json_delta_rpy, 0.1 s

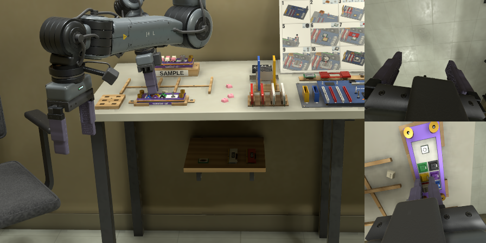R 323 -84 41, -13 -4 -99, -26 96 0, 16. L 166 627 169, 0 0 -100, 0 -100 0, 94. Base. Camera -470 1595 616, 36 -87 -35, -93 -37 -5

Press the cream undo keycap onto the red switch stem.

{"right": {"position": {"x": 0.0, "y": 0.1, "z": 0.5}, "grip": 0.33}}
